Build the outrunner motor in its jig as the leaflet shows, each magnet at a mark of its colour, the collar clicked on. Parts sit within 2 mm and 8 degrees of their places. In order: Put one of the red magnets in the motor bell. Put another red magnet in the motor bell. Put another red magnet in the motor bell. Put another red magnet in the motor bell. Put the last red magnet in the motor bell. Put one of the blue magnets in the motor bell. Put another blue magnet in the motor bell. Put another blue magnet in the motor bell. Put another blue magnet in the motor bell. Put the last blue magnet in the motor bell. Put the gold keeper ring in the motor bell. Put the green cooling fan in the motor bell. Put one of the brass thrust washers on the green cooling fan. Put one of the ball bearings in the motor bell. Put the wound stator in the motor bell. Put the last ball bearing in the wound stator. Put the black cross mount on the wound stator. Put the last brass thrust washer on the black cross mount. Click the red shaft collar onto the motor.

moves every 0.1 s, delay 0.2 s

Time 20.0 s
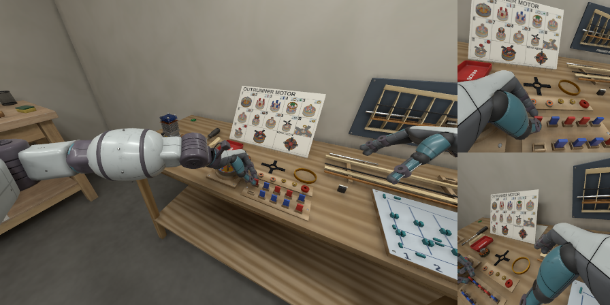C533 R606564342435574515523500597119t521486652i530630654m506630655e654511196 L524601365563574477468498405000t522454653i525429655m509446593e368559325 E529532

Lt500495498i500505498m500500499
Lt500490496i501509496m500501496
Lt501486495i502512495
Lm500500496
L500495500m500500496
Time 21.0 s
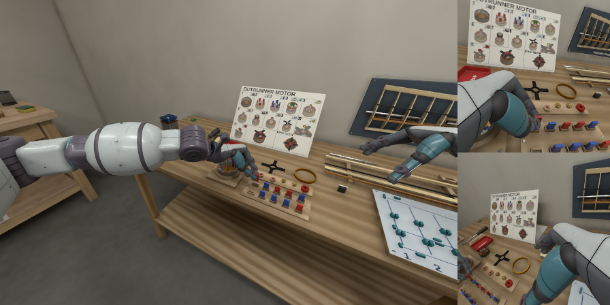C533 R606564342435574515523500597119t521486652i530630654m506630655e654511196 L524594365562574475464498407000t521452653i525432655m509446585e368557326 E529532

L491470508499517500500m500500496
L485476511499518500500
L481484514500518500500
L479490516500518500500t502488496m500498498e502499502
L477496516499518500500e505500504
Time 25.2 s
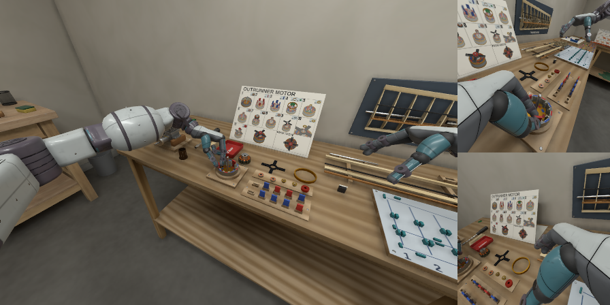C533 R606564342435574515523500597119t521486652i530630654m506630655e654511196 L491596383523574437407498464000t521452653i525432654m509444578e374560330 E529532

Lt500501500i500499500
Lt500501500i500499500
Lt500502500i500499500
hold
L500499500
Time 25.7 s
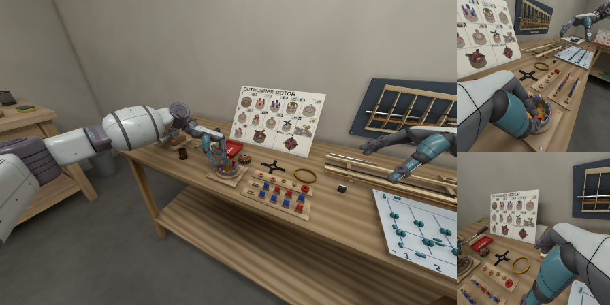C533 R606564342435574515523500597119t521486652i530630654m506630655e654511196 L491596383523574437407498464000t521454653i525430655m509444578e374561330 E529532

L499494502
L498486504m500500501
L498473504m500500502
L500464502500499500500t500501500i499499500m500504505
L511464495500496500500m500500506e498486501
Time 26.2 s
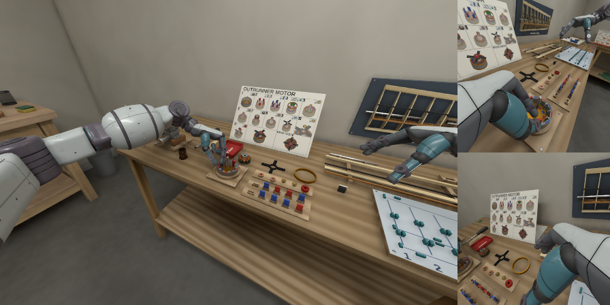C533 R606564342435574515523500597119t521486652i530630654m506630655e654510196 L491593384523574437407498464000t521455653i525429655m509444579e375560330 E529532

L524472486500491500500i500499500m500503506
R500500500 L532483481500486500500i500499500m500499508
L534495479500483500500
L532501479500482500500
L530501480500481500500m500500503
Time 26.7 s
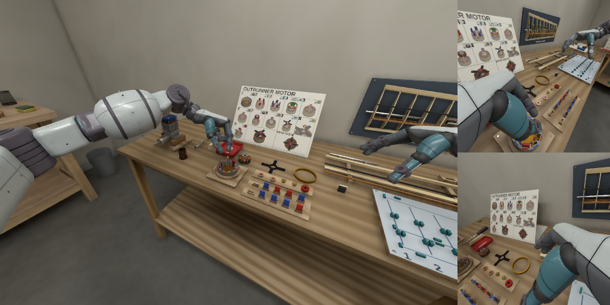C533 R606564342435574515523500597119t521486652i530630654m506630655e654511196 L499578380530574440412498453000t521456653i524428655m509447587e373554330 E529532

L529500481500481499500
L528500481501481499500e496493497
L528500480501481499500e500492500
L530500480501482500500e506495505
L532501479500482500500e512498510
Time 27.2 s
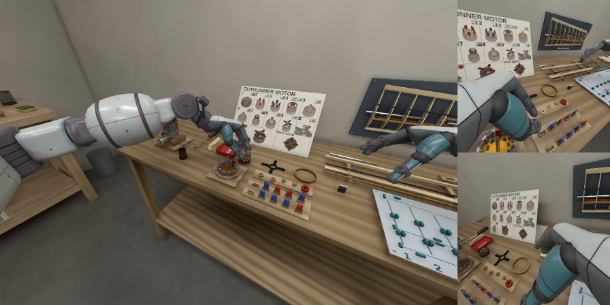C533 R606564342435574515523500597119t521486652i530630654m506630655e654511196 L516578370548574454433497426000t521456653i524427655m509446592e369552327 E529532

L533502478500482500500
L535508477501483500500
L535516478501485500500
L525529485500491499500
L513538493
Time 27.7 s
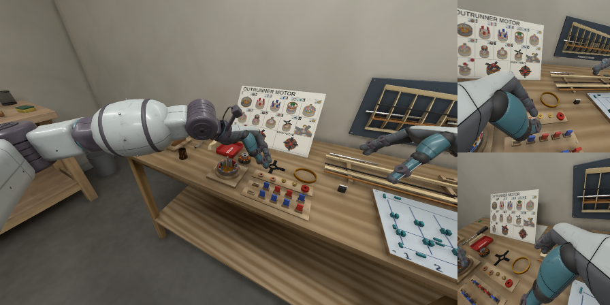C533 R606564342435574515523500597119t521486652i530630654m506630655e654510196 L534579359560575472461497408000t521456653i524427655m509446593e377552333 E529532

L504539497e502516499
L500533499e501511498
L499525499e501508498
L500518499
L500509500
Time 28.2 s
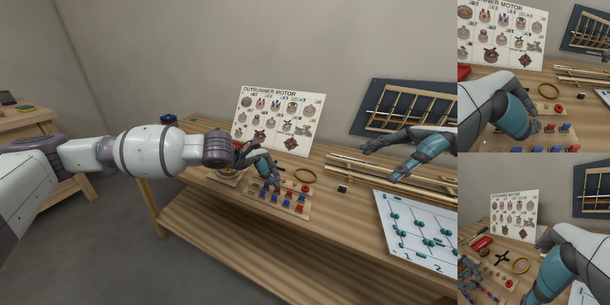C533 R606564342435574515523500597119t521486652i530630654m506630655e654510196 L541596355563574477468498405000t521456653i524427655m509446593e383561336 E529532

hold
hold
hold
Lt500499500i500501500
Lt500496500i500504500
L501500501
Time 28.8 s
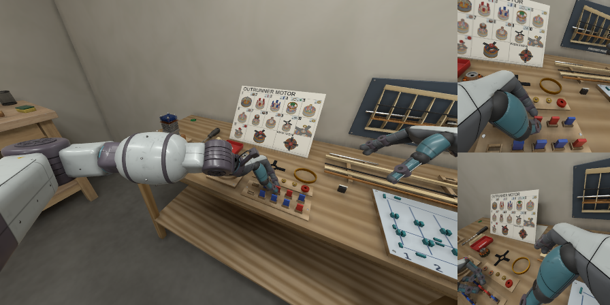C533 R606564342435574515523500597119t521486652i530630654m506630655e654510196 L541601355563574477468498405000t521456653i524427655m509446593e383563335 E529532

Lt500496500i501505500
Lt500501500i500502500
Lt501496498i501505498m500500499
Lt501491497i501509497m500500496
Lt501486496i502511496
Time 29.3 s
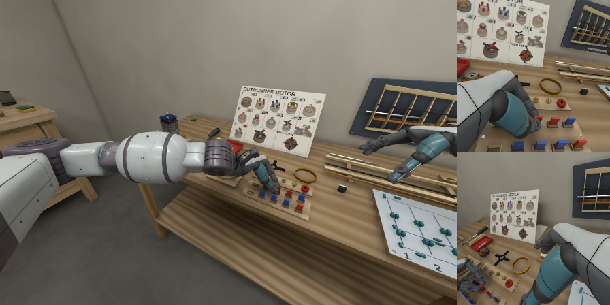C533 R606564342435574515523500597119t521486652i530630654m506630655e654510196 L542601355563574477468498405000t521454653i524431655m509446593e383563335 E529532

L500498500m500500496
L500491500i502511496m500500496
L500482500m500500496
L500472500500498500500m500500496
L498464501500496501500t502488496m500500496
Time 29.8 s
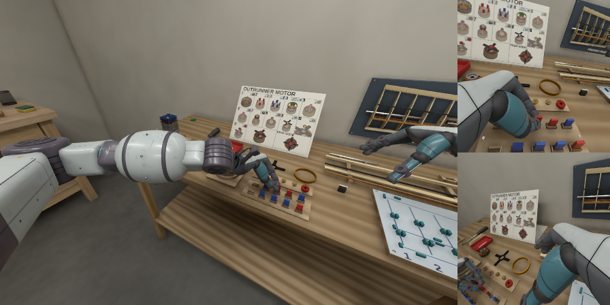C533 R606564342435574515523500597119t521486652i530630654m506630655e654510196 L542599355563574477468498405000t521452653i525432655m509446587e383563335 E529532

L491460503500494501500e496482501
L482460506500493500500m500500496e487480495
L469471512500492500500e477482487
L459484516501491500500e468486479
L454494517500491500500m500498498
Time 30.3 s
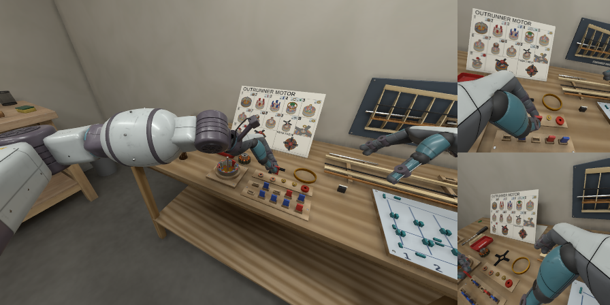C533 R606564342435574515523500597119t521486652i530630654m506630655e654511196 L536579358565574484478498402000t521452653i525432655m509446581e381555335 E529532

L453498518500491500500
L454501518500492500500
L455500518500492500500
L456504517500493501500
L460509515500494501500
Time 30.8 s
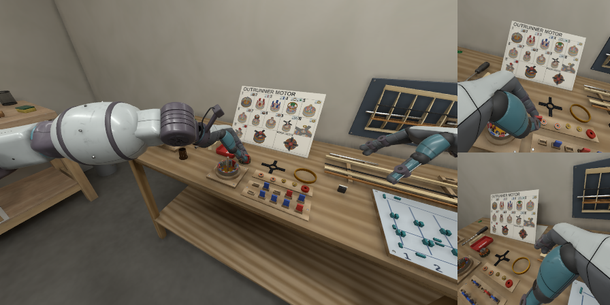C533 R606565342435574515523500597119t521486652i530630654m506630655e654511196 L511577368567574495494498400000t521452653i525432655m509444578e362549321 E529532

L473517511
L486525506
L495524503
L498519501
L500510499
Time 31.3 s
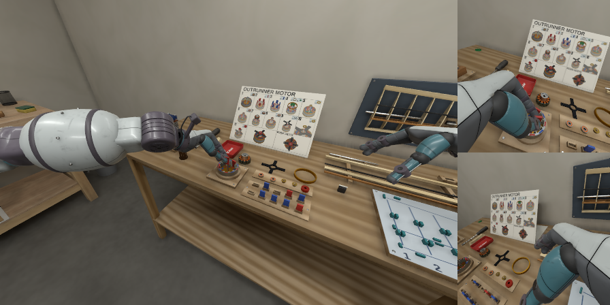C533 R606564342435574516523500597119t521486652i530630654m506630655e654511196 L496585374567575499501498400000t521452653i525432655m509444578e351546309 E529532

hold
hold
hold
L500500499500498499500
L499501498499497497500
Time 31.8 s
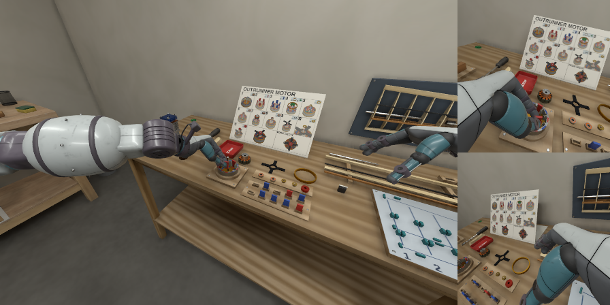C533 R606564342435574515523500597119t521486652i530630654m506630655e654511196 L496589374567575499501498400000t521452653i525432655m509444578e351547309 E529532

L499503499
L500505500500499499500
L500506500
L500507500
L500506500
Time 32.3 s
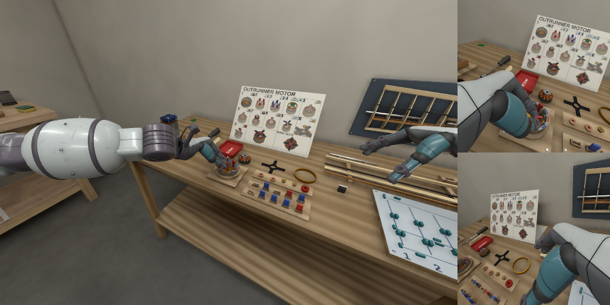C533 R606564342435574515523500597119t521486652i530630654m506630655e654511196 L496590373569573501505497400000t521452653i525432655m509444578e350547308 E529532

L500504500
L500503499t503488496
L500503498
L500503498
L500504499
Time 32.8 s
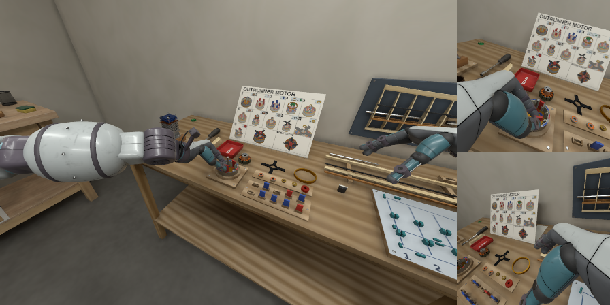C533 R606565342435574515523500597119t521486652i530630654m506630655e654511196 L496593373569573501505497400000t521452653i525432655m509444578e350548308 E529532

L500505500
L500506501
L500506501
L500505500
L500503500
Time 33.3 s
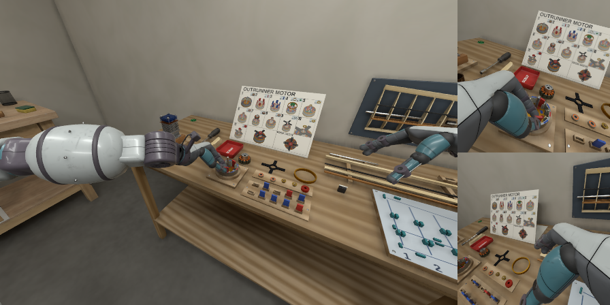C533 R606565342435574515523500597119t521486652i530630654m506630655e654511196 L496595373569573501505497400000t521452653i525432655m509444578e351548308 E529532

hold
hold
Lt502494498i501506498
Lt499500500i500501500
Lt500501500i500499500
hold
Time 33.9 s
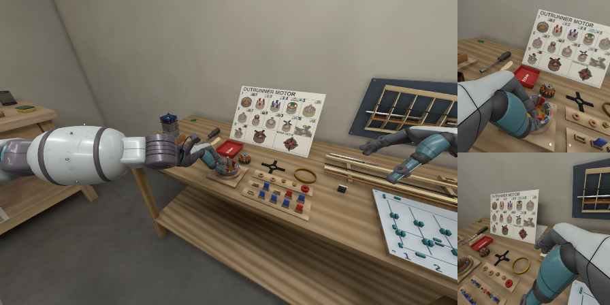C533 R606565342435574515523500597119t521486652i530630654m506630655e654511196 L496596373569573501505497400000t522452653i525432655m509444578e351549308 E529532

Lt500501500i500499500
Li500499500
Lt500502500i499498500
Li500498499
Li500499500
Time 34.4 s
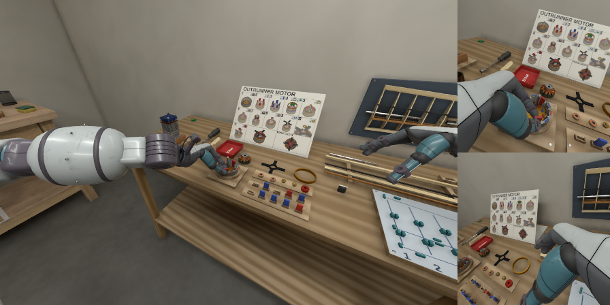C533 R606565342435574515523500597119t521486652i530630654m506630655e654511196 L496596373569573501505497400000t521454653i525430655m509444578e351549308 E529532

hold
L499497500i500499500m500501506
L497491500m500501505
L496481499m500501509
L495470498i499499500m500499506
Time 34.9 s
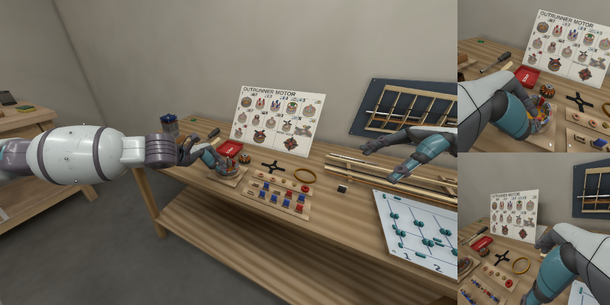C533 R606565342435574515523500597119t521486652i530630654m506630655e654511196 L496596373569573501505497400000t521456653i525428655m509445581e350548308 E529532

L502464496t500501500
L516465493500502500500m500501506e509497512
L531475489500505501500e518503523
L543487486500507501500e528507532
L547497484500509501500
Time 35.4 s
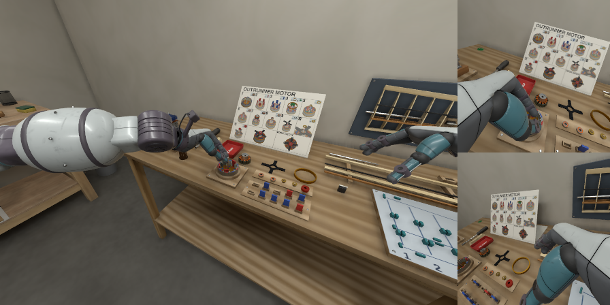C533 R606564342435574515523500597119t521486652i530630654m506630655e654510196 L499580371569573500503498400000t521456653i524427655m509445591e351546309 E529532

L548500483500510500500
L547500482500511500500
L547500483500511500500e537508530
L547501483501511500500
L548500483501510500500
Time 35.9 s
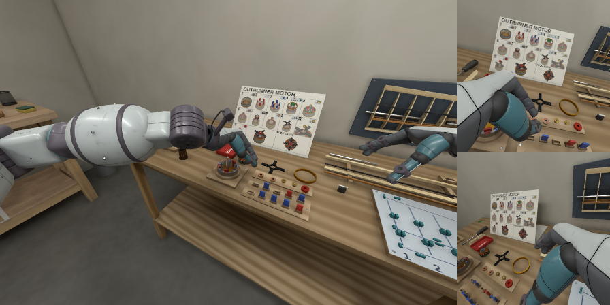C533 R606565342435574515523500597119t521486652i530630654m506630655e654511196 L524578361566574488485497401000t521457653i524427655m509446593e367552326 E529532

L545505484500508500500
L540514485500507500500e537510520
L530525488
L516534493500502500500
L506538497
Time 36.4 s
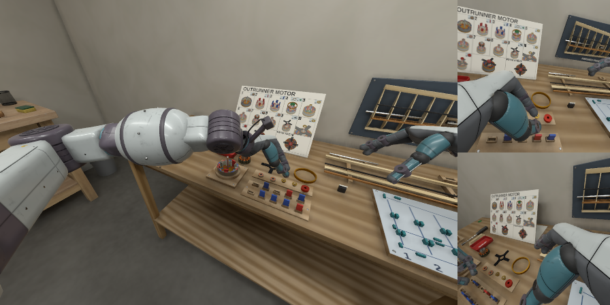C533 R606564342435574515523500597119t521486652i530630654m506630655e654510196 L547582352563575478469498405000t521457653i524427655m509446593e388556340 E529532

L500534499
L499527500e498511496
L499520500e499507497
L500512500e499504499
L500505500
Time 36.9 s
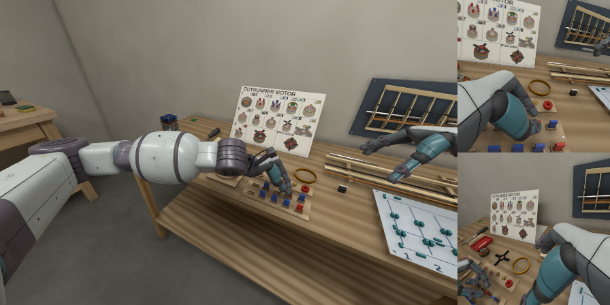C533 R606564342435574515523500597119t521486652i530630654m506630655e654511196 L550599351563575477468498405000t521457653i524427655m509446593e392565340 E529532

hold
hold
hold
Lt500497500i500502500
Lt500495500i500503500
L500499500i500504500
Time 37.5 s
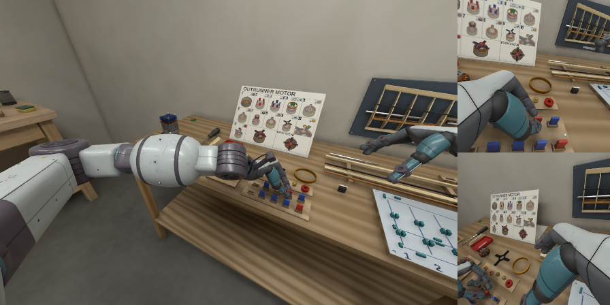C533 R606564342435574515523500597119t521486652i530630654m506630655e654510196 L550601350563575477468498405000t521457653i524427655m509446593e392566340 E529532

Lt500496500i500504500
Lt500499500i500500499
Lt501495498i501504498m500500498
Lt501490497i501509497m500501496
Lt502488495i502512496
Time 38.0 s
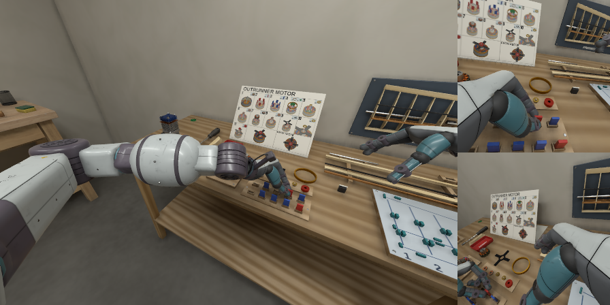C533 R606564342435574515523500597119t521486652i530630654m506630655e654510196 L550601350563575477468498405000t521453654i524430655m509446593e392566340 E529532

L500495500m500500496
L500487500t502488496m500500496
L501477501500504500500m500500496
L501471502500511500500m500500496
L499469503500516500500m500500496e494475501
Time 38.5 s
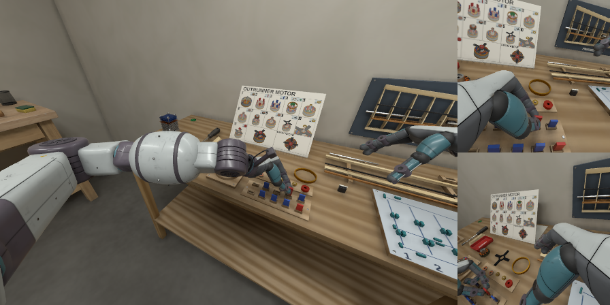C533 R606564342435574515523500597119t521486652i530630654m506630655e654510196 L550597350562575477467498405000t521452652i525432654m509447587e392565340 E529532

L497470505500518500500e495474501
L494473508500518500500m500500496
L491478510499518500500
L488483512499518500500
L485488514500519499500m500498499
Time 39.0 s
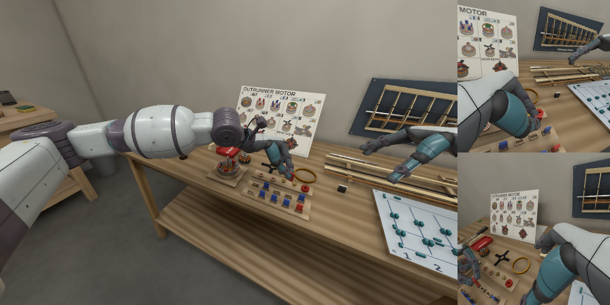C533 R606564342435574515523500597119t521486652i530630654m506630655e654510196 L548582352552575460441498419000t521452653i525432654m509446581e389554341 E529532

L484492515500519499500
L483496515499518500500
L484499515499518500500e507505503
L484500515500519500500
L484501514500519500500
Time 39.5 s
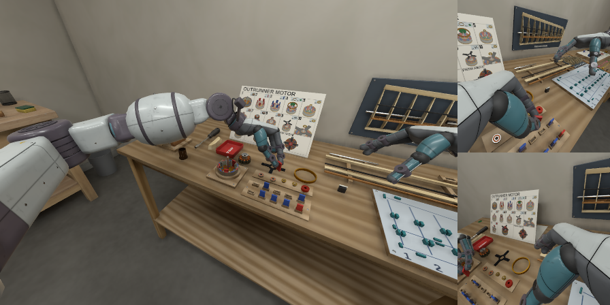C533 R606564342435574515523500597119t521486652i530630654m506630655e654510196 L539577359536575444417498444000t521452653i525432654m509445579e389554340 E529532

L484501513500519501500
L484501513500519501500
L485500513500519501500
L484501514500518501500e521501509
L483501514500518501500e522499509
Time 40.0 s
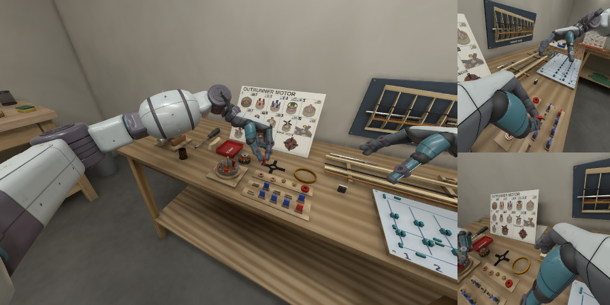C533 R606564342435574515523500597119t521486652i530630654m506630655e654510196 L529577366515575435403498476000t521452653i525432654m509445579e396557344 E529532

L482501515500519501500e524499509
L481501515500519501500e525498509
L479502516500519501500e526498509
L477505518500519501500e526498508
L478512516500515502500e520500506
